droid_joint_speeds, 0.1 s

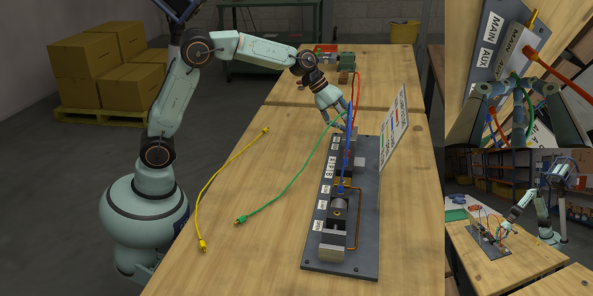R joints -26 9 90 -39 42 51, 597 167 95, 60 -9 -79, 79 -4 61, 8, tips 0 -14 147, 10 4 146, -10 4 146. Torso joints 59. Base. Camera 639 -1170 706, -30 84 -46, 95 30 -8

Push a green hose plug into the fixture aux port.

[0.00, 0.00, 0.00, 0.00, 0.00, 0.00, 1.00, 0.000, 0.000, 0.000, 0.000, 0.000, 0.000, 0.000, 0.000, 0.000, 0.000, 0.000, 0.000, 0.00]
